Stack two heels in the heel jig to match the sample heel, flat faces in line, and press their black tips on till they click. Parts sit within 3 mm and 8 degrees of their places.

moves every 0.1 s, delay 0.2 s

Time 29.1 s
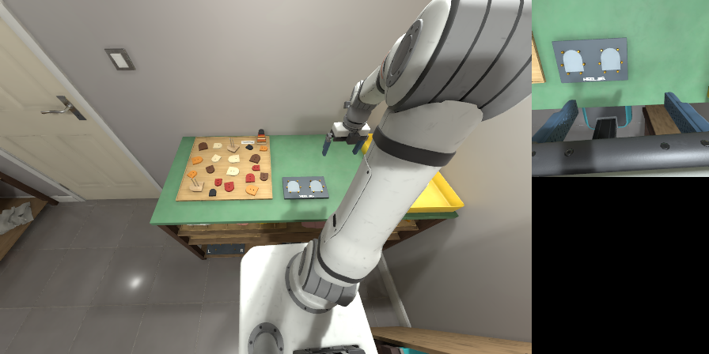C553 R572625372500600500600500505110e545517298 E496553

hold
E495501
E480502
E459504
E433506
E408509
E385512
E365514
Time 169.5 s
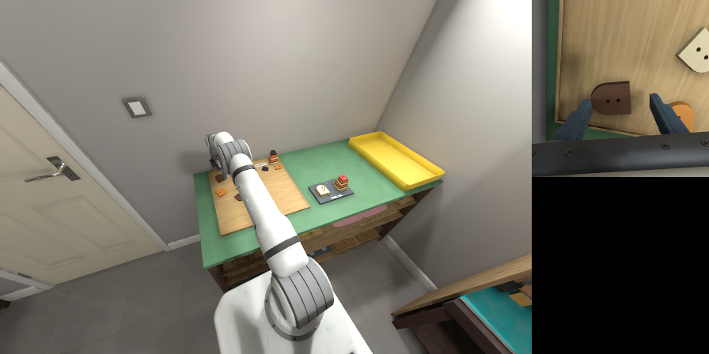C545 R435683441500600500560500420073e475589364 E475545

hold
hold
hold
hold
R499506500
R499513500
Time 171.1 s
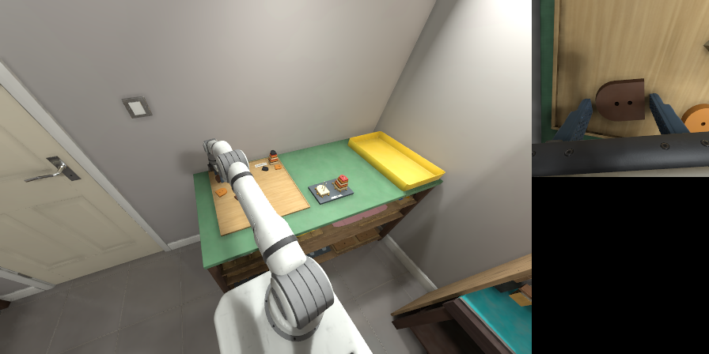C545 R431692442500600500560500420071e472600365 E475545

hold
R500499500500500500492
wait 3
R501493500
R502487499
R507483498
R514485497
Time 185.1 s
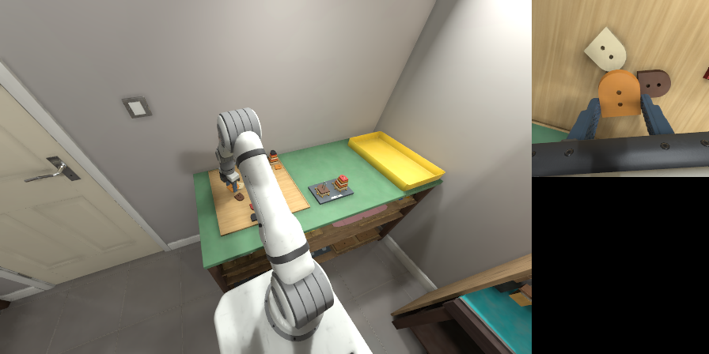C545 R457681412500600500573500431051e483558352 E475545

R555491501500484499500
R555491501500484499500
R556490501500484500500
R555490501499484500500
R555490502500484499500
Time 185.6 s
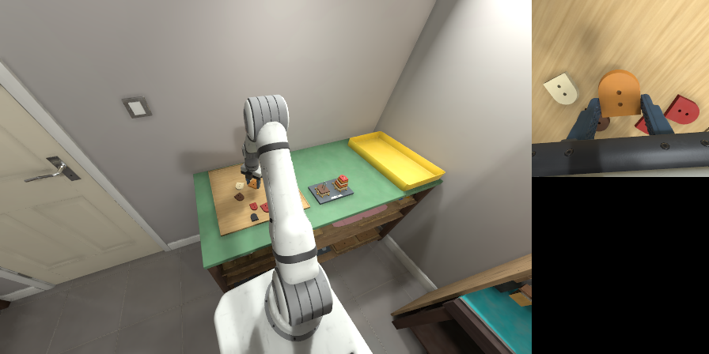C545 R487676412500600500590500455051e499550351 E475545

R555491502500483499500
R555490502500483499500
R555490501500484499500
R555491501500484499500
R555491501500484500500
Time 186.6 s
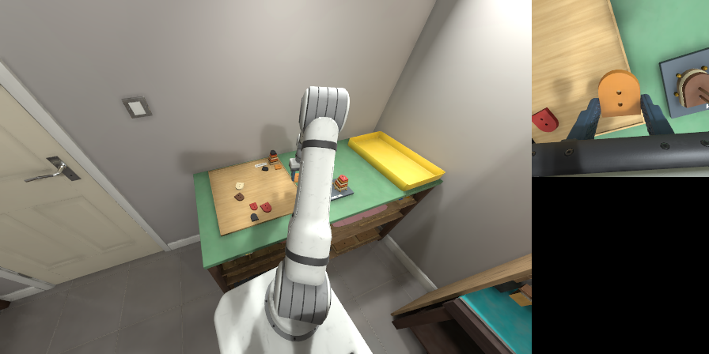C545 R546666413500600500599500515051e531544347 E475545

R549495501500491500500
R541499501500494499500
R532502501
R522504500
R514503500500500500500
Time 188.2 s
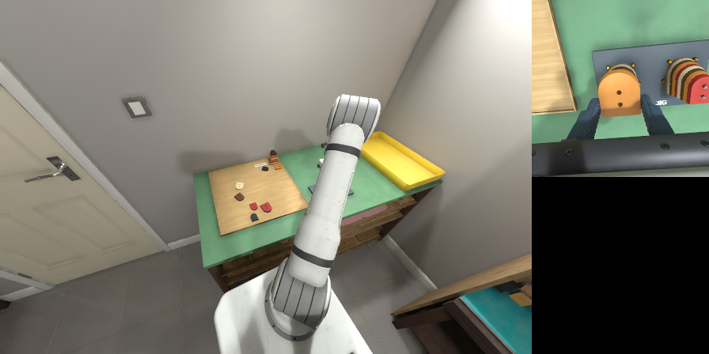C545 R578665411500600500594500533051e549548346 E475545

R501506497
R500506499
R500506500
R500506500
R500505500
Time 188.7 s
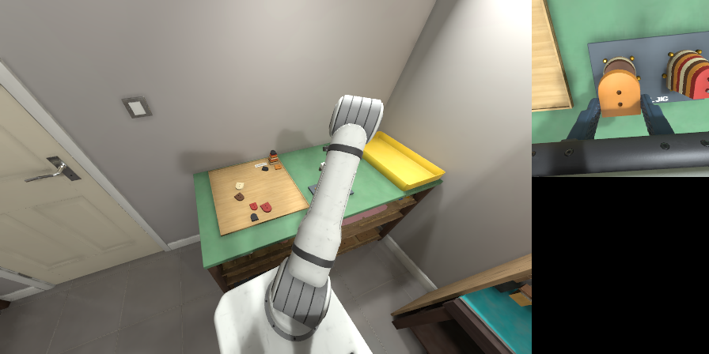C545 R580668409500600500594500533051e550549346 E475545

R500504500
hold
R500501500
hold
hold
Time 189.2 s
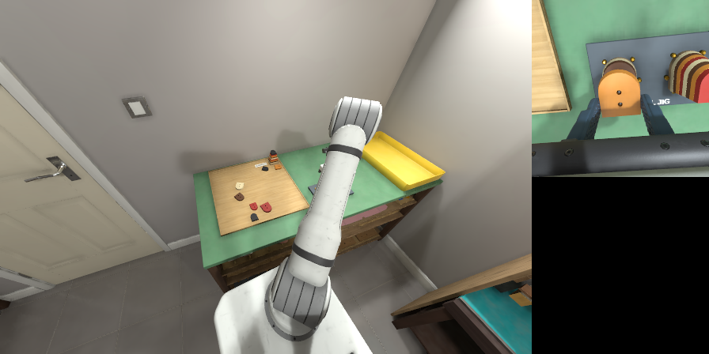C545 R580671409500600500594500533051e550550347 E475545

R500507500
R500514500
R500517500
R500516500
R500517499
R500516500
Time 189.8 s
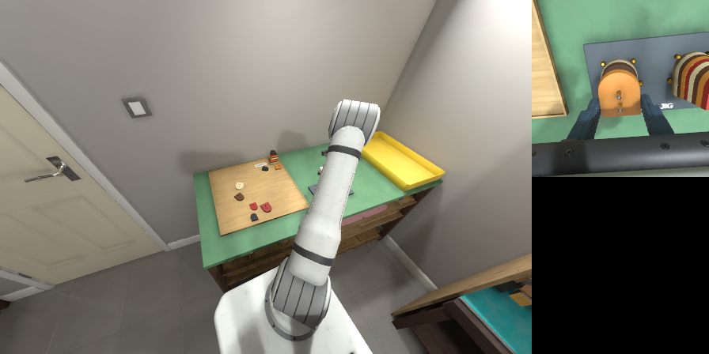C545 R580676409500600500594500533051e551553348 E475545

R500511500
R500506500
hold
hold
R500500500500500500511
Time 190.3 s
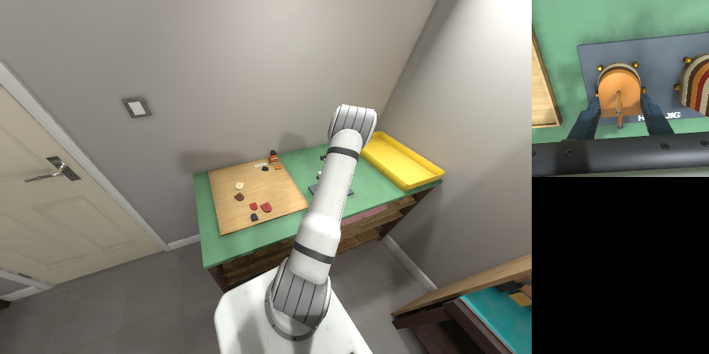C545 R580683409500600500594500533051e553556351 E475545

hold
hold
hold
R500498499
R500492500
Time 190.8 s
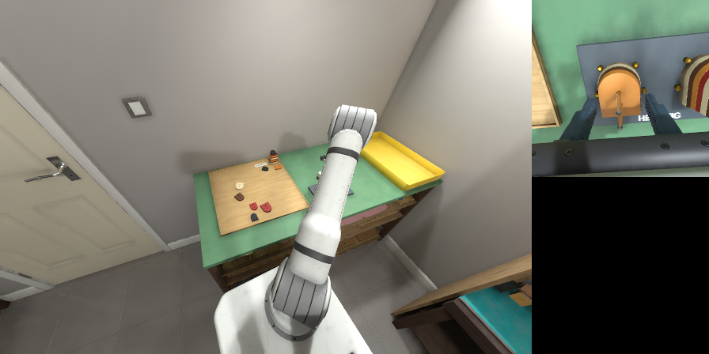C545 R580683409500600500594500533062e553557351 E475545

R500483500
R497472499500501500500
R493465498500504500505
R488468496500508500500
R482477494500511500500
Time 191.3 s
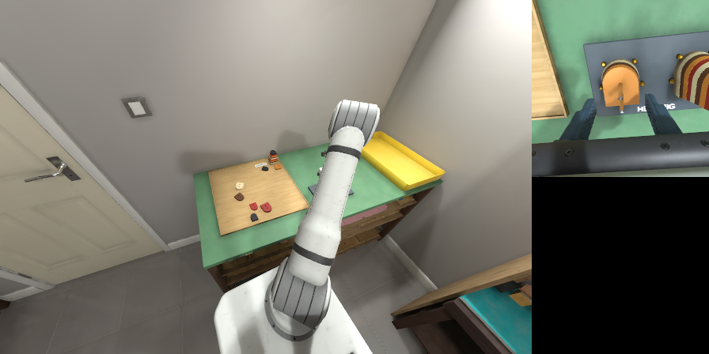C545 R579674408500600500595500532062e551552348 E475545

R473488492500515500500
R465497490500519500500
R456505487500524500500
R450510485500528501500
R447512484500529501500
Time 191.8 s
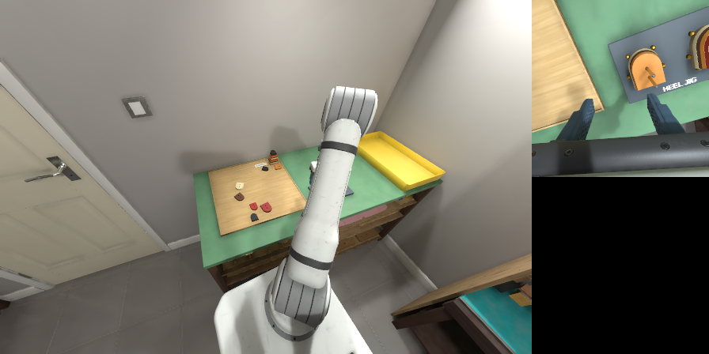C545 R565666404500600500600500504067e543543342 E475545

R447513484500529500500
R447514484500530500500
R447514484500530501500
R448515484500529501500
R448515485500529501500
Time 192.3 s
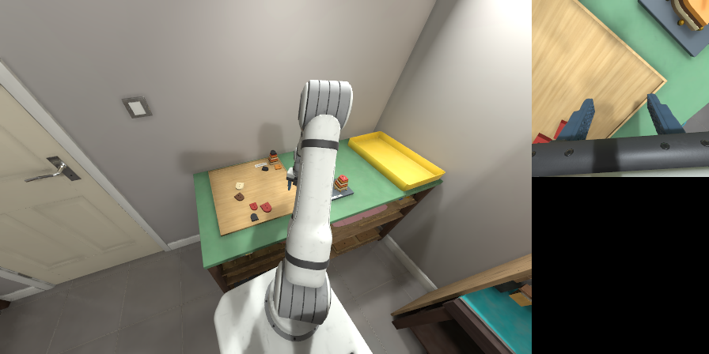C545 R537673396501600500588499452067e529539342 E475545

R450515485500527501500
R454514486500523501500
R461512488500515501500
R469510491500508500500
R479508494
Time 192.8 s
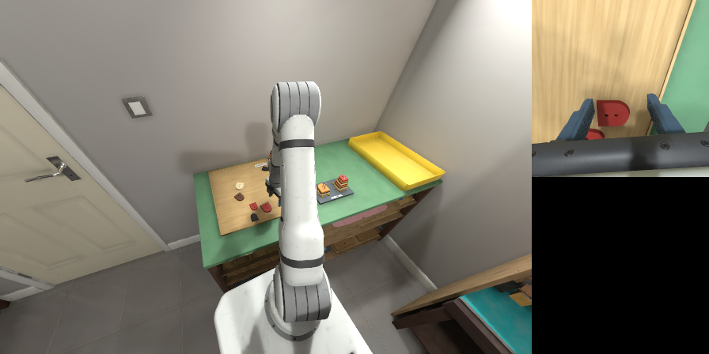C545 R510681389500600500556500417067e515541344 E475545

R487506496500501501500
R494503498
hold
hold
hold
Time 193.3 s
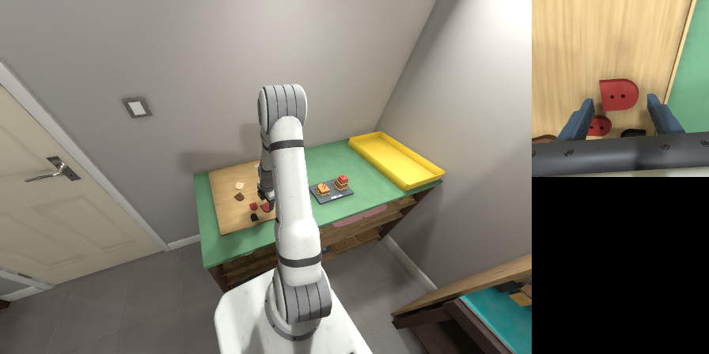C545 R502684386500600500552500415067e508542345 E475545

R499506499
R497512498500501500500
R497515498
R499514499
R500510500
R500506500
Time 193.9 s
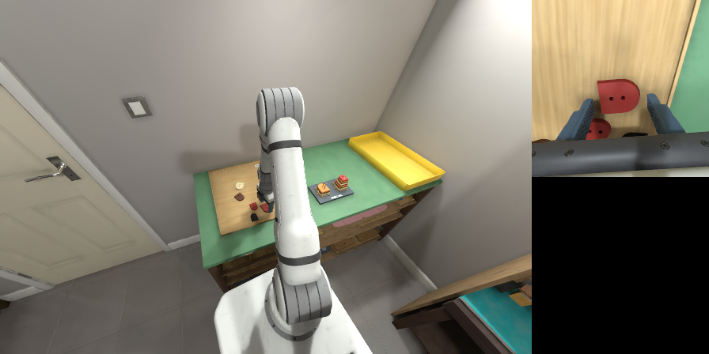C545 R501689386500600500551500414067e507545348 E475545

hold
hold
R500500500500500500483
hold
hold
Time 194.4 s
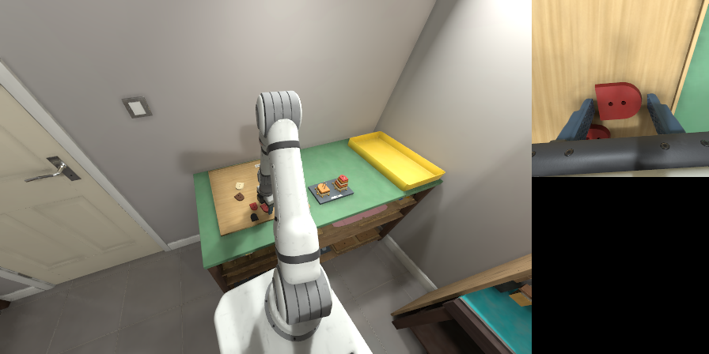C545 R501692386500600500551500414067e507547350 E475545

hold
hold
hold
R500500499500500500492
hold
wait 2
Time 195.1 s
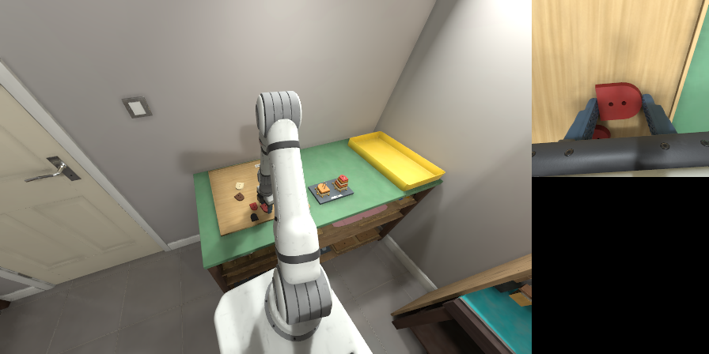C545 R501692386500600500551500414055e507547350 E475545

R500493501
R502486501
R508481502500499500500
R516480505500496500500
R525482508500486500500
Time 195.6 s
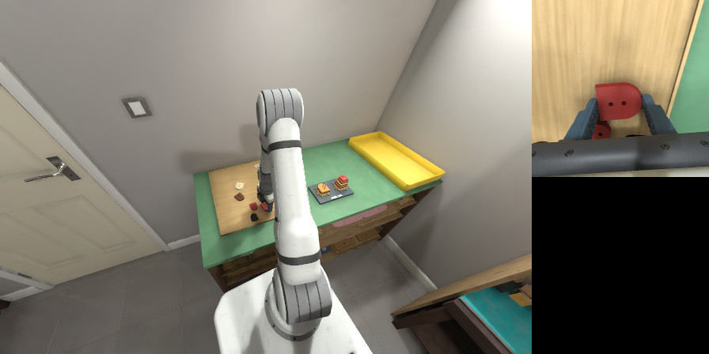C545 R502688386500600500551500414055e507545348 E475545

R529486509500475500500
R528489509500469499500
R525491509500466499500
R524492508500465499500
R524492508500465500500
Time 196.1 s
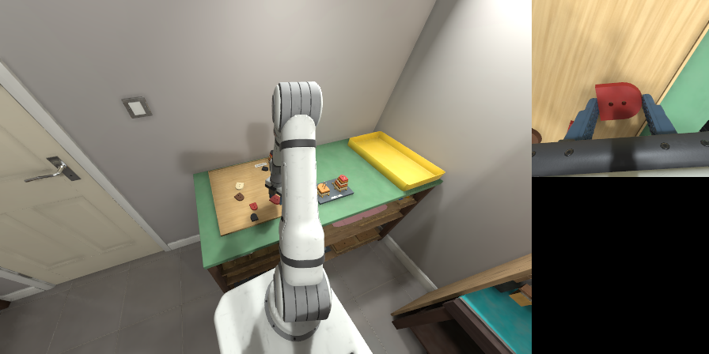C545 R515680390500600500580500440055e515541344 E475545

R524492507500465500500
R523492507500465500500
R523491508500465499500
R524491508500465499500
R524492508500465500500
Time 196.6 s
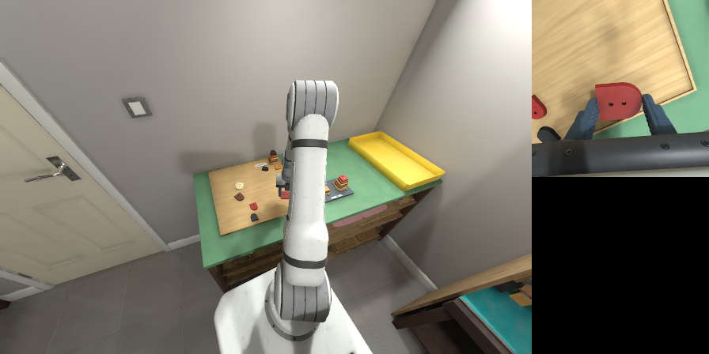C545 R527676394499600500600501501055e523540343 E475545

R524492507500466500500
R523492507500465499500
R523492507500465499500
R523492508500465500500
R524492508500465500500
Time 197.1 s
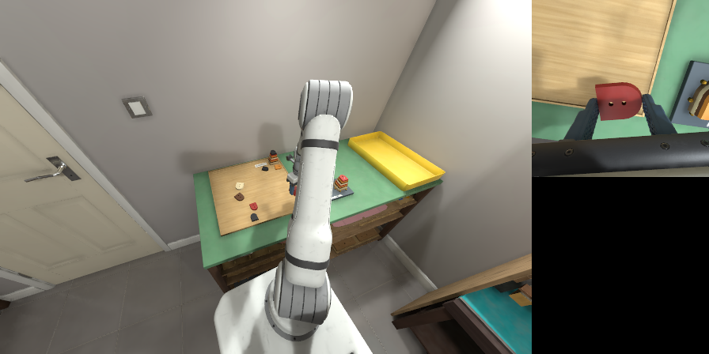C545 R540671398500600500579500561055e529539342 E475545

R524491507500465500500
R523491507500465499500
R523492508500465499500
R524493508500466500500
R526494508500466500500
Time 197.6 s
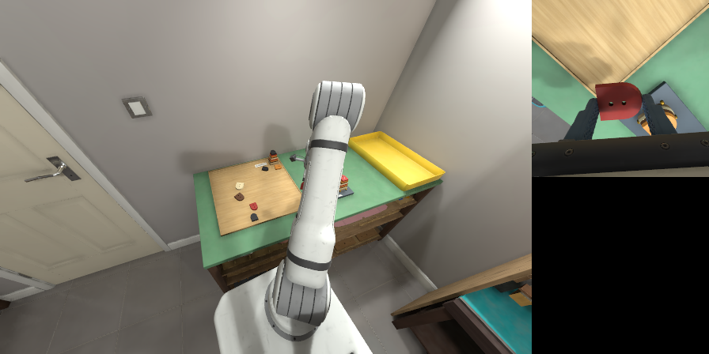C545 R553667402500600500525500597055e535540341 E475545

R528494509501467500500
R528497509500474500500
R528499509500483500500
R522502507500492500500
R514503504
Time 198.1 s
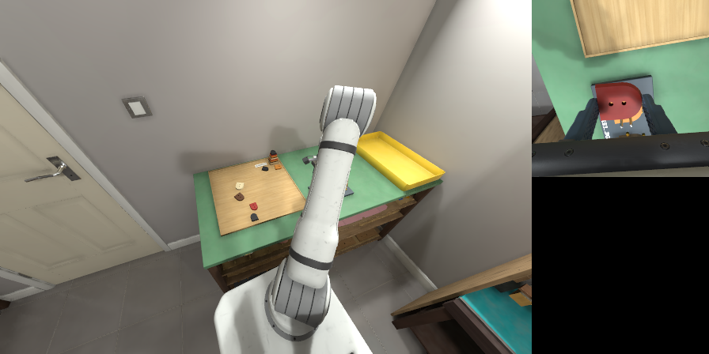C545 R567664406500600499471500596055e542542342 E475545

R506502502
hold
hold
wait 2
R505500503
R510500505
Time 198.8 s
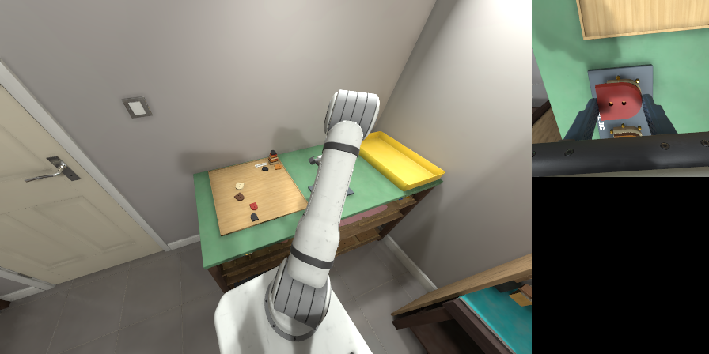C545 R573665408500600500467500594055e546545344 E475545

R513502507
R513503507
R511504506
R508506504
R504506502
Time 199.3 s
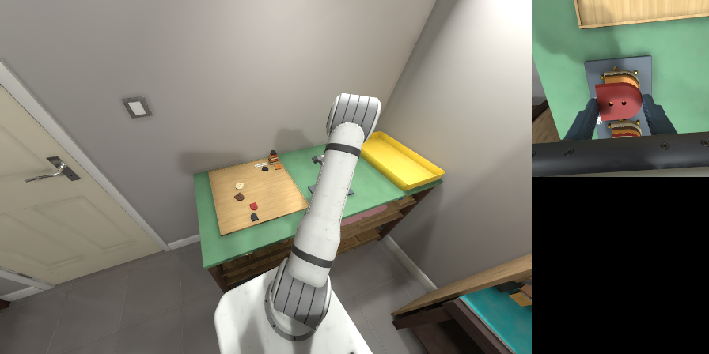C545 R577666411500600500467500594055e548548346 E475545

R501506501
R499505500
R499505500500499500500
R500505500
R500505500
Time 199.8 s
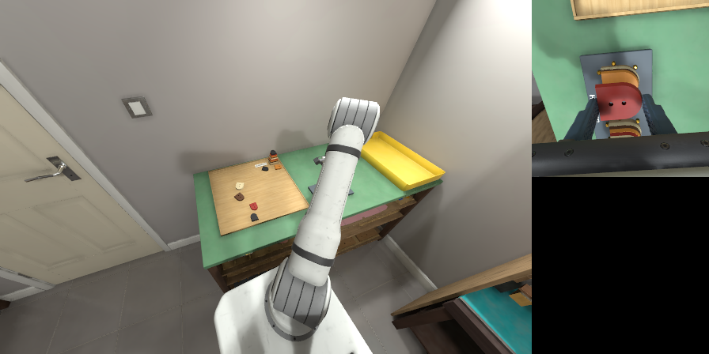C545 R579669412500600500467500594055e550551347 E475545

hold
hold
hold
hold
R500509499
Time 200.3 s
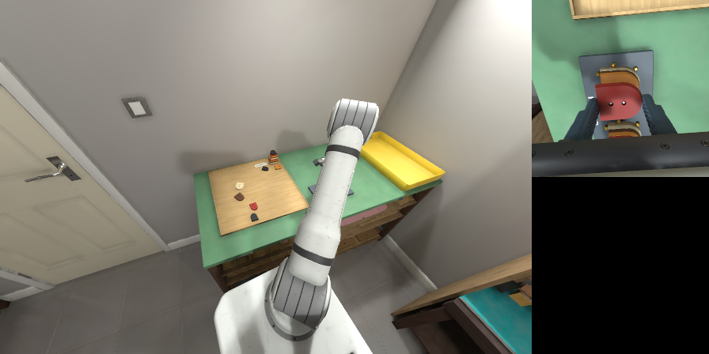C545 R579671412500600500466500594055e550552348 E475545

R500518499
R501522500
R500520500
R500513500
R500506500
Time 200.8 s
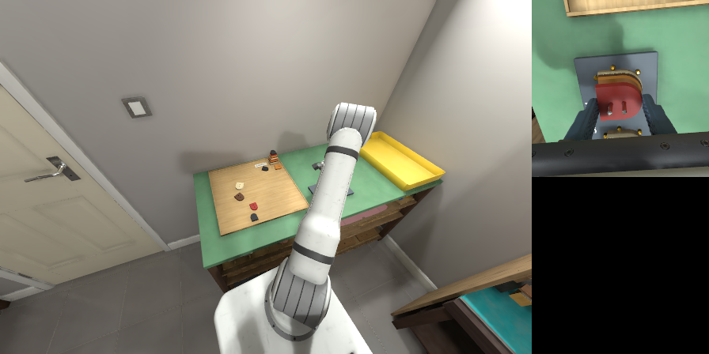C545 R580678412500600500466500594055e551555350 E475545

R500501500
hold
hold
R500500500
R500500500500500500512
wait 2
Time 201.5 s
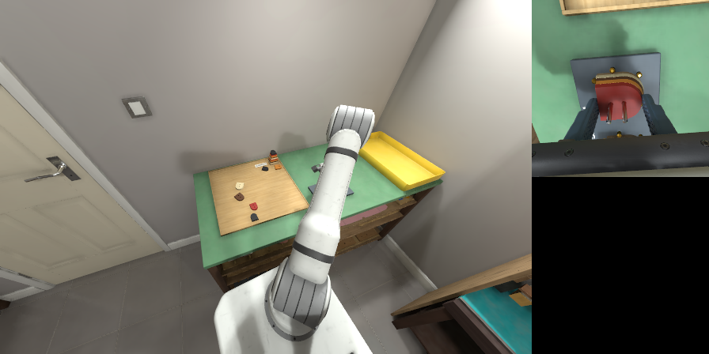C545 R579681412500600500466500594055e552557352 E475545

hold
R500499500
R500493500
R498487500
R491486500
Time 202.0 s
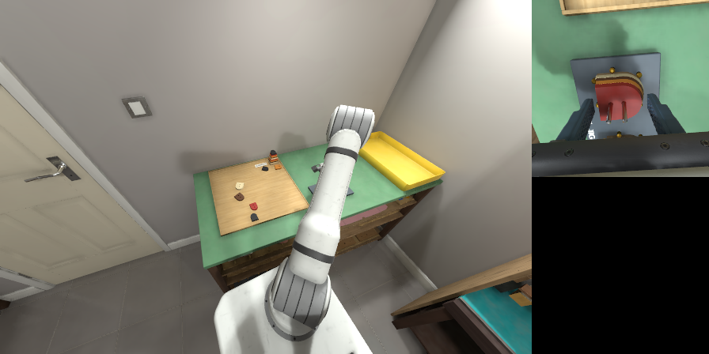C545 R579680412500600500466500594067e552557352 E475545

R482490501
R469495503500502500500
R457498504500503500497
R449501504500504500500
R446503505500506500500
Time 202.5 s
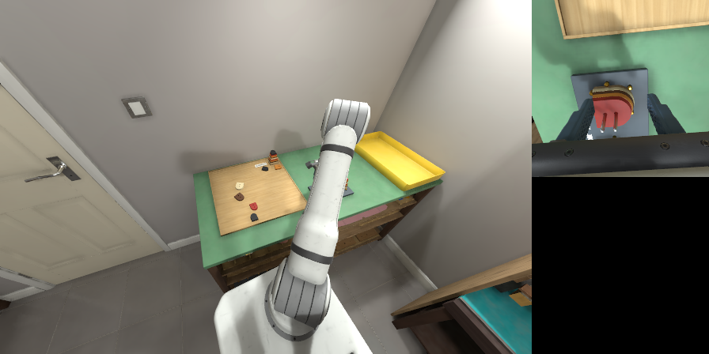C545 R569675413500600500468500595067e547552350 E475545

R445504504500507500500
R444503504500508500500
R444503504500508501500
R445503505500507501500
R445503505500507501500
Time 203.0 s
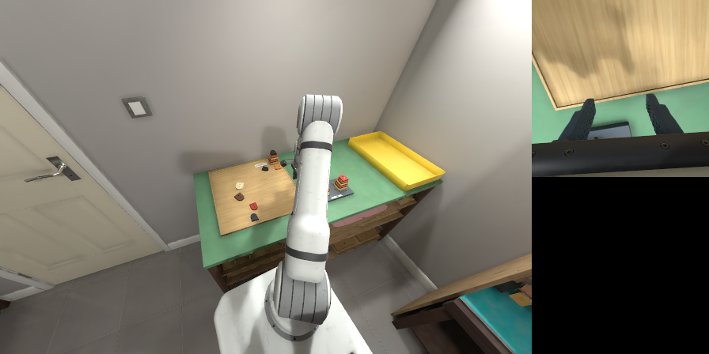C545 R540677416501600500480500598064e531550353 E475545

R444503504500508500500
R444503504500508500500
R445503505500507501500
R445503505500507501500
R445504504500507501500
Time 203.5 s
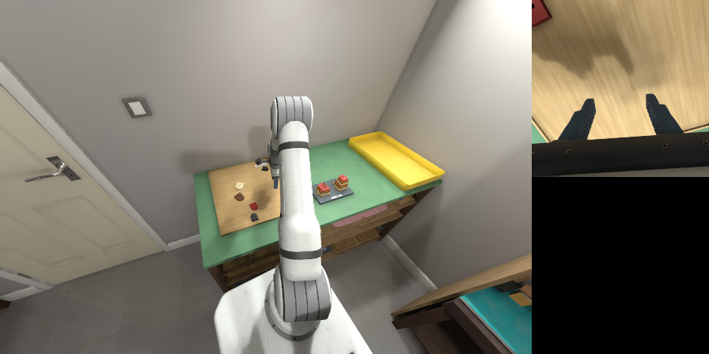C545 R510679418501600500494500600064e515552355 E475545

R444504504500507500500
R445503505500507500500
R448504504500506501500
R452505504501505501500
R460506503
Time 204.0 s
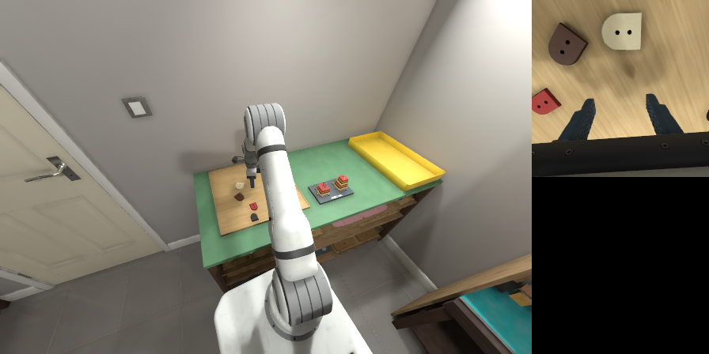C545 R481681421501600499507501600064e499557357 E475545

R468506502500502500500
R478506501
R487504501
R494502500
hold
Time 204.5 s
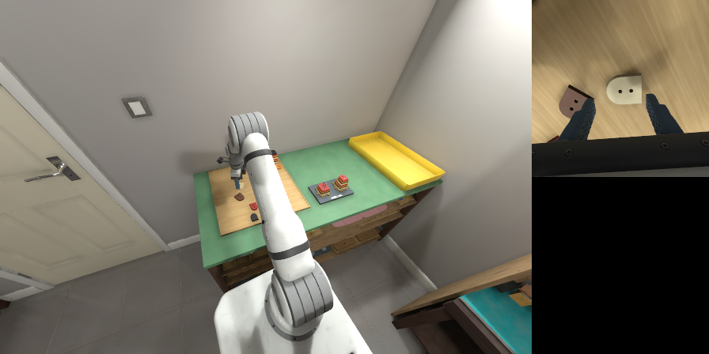C545 R463684423501600500511500599064e488563358 E475545

R500500500
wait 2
R502502502
R503506504
R503509503
R502511502
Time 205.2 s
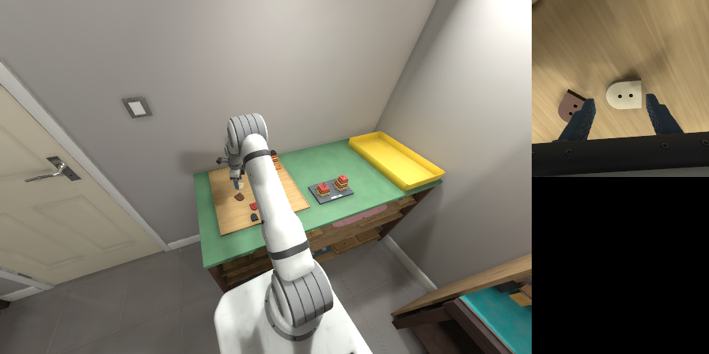C545 R463685424500600500511500599064e487565358 E475545

R501511501
R500510501
R500508500
R500505499
R500502499
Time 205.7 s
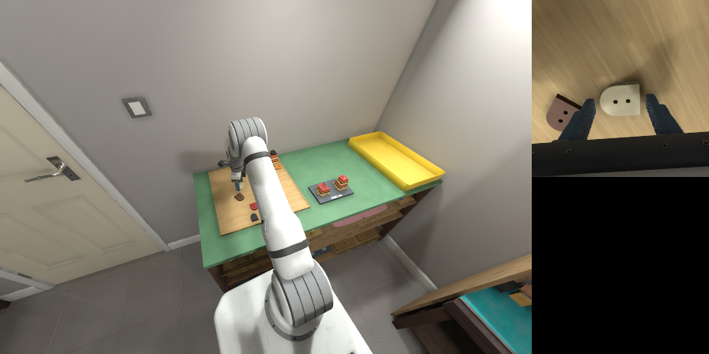C545 R463691424500600500511500599064e487569360 E475545

hold
R500500500500500500483
hold
hold
hold
hold
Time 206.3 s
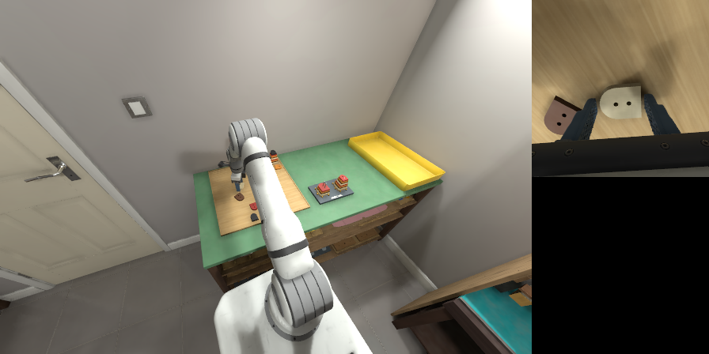C545 R463692424500600500511500599055e487569361 E475545

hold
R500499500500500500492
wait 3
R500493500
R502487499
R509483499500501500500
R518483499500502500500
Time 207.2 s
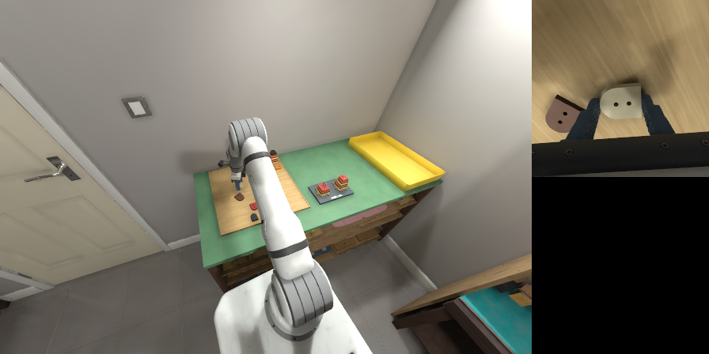C545 R463690424500600500511500599052e487569360 E475545

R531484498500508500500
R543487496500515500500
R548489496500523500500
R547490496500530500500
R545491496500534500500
